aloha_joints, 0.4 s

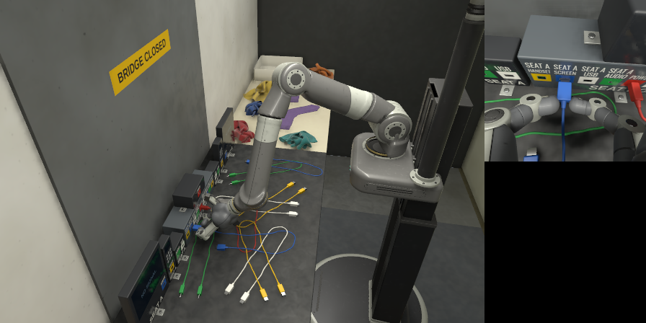R joints -15 58 25 106 -144 53 -143, 671 305 52, 73 3 -68, 5 -100 1, 12, tips 0 -20 159, 30 126 155, 0 15 161, -30 128 153. Torso joints 868. Camera 225 1206 1047, 24 -78 -58, -96 -27 -3
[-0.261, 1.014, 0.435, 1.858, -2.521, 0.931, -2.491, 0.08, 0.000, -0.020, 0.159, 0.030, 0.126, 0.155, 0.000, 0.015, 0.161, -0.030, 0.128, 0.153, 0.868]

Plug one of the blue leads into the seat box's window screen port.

[-0.254, 1.020, 0.438, 1.843, -2.521, 0.923, -2.503, 0.00, 0.000, -0.002, 0.148, 0.030, 0.126, 0.156, 0.000, -0.012, 0.143, -0.030, 0.126, 0.156, 0.868]
